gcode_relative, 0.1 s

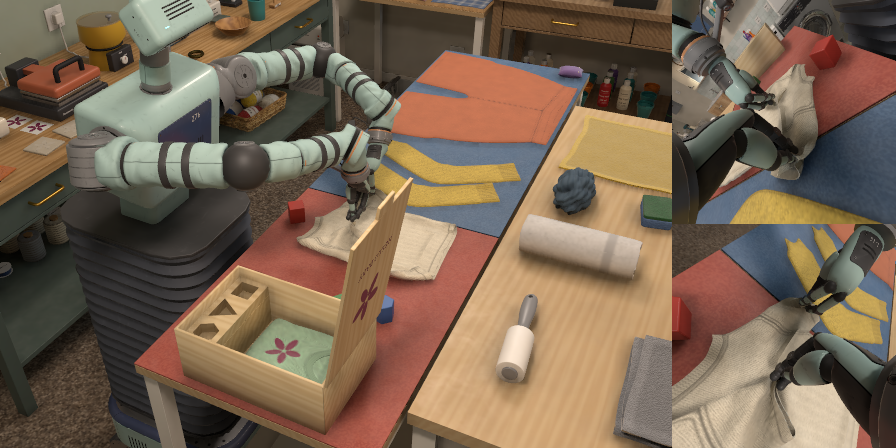R 445 140 38, -6 -41 -91, 15 90 -42, 0, tips 10 49 101, 18 36 103, 4 32 102. L 427 275 29, 2 -6 -100, -26 96 -6, 0, tips 10 -35 104, 18 -39 104, 3 -39 106. Base. Camera 1076 -1083 1004, -39 71 -58, 89 46 -3

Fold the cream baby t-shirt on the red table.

T1 M100 (thumb) -0.5 -1.1 1.6
